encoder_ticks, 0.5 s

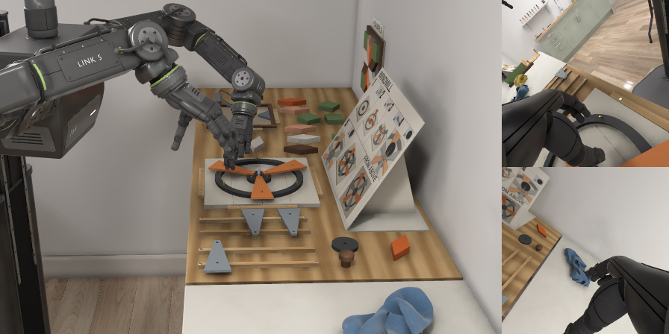R joints 150 71 -127 125 87 -73 52, 451 -278 321, 0 0 -100, 100 0 0, 81, tips 13 -10 103, 18 89 104, 3 90 105, -11 90 102, -24 88 86. L joints 95 68 -116 108 123 -53 -70, 413 232 74, -4 0 -100, 4 100 0, 47, tips 12 -10 105, 20 -70 106, 6 -69 105, -8 -34 55, -18 -33 50. Torso joints 695. Base. Camera 693 -1381 787, -13 90 -41, 99 15 1
3749,2860,606,3475,3036,1214,2643,81,13,-10,103,18,89,104,3,90,105,-11,90,102,-24,88,86,3130,2821,732,3282,3448,1449,1255,47,12,-10,105,20,-70,106,6,-69,105,-8,-34,55,-18,-33,50,695,0,0,2048

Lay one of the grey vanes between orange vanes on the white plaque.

3750,2859,607,3474,3038,1213,2642,81,13,-10,103,18,89,104,3,90,105,-11,90,102,-24,88,86,3169,2672,686,3477,2799,1674,2331,47,12,-10,105,20,-70,106,5,-69,105,-9,-33,55,-17,-33,49,693,0,0,2048
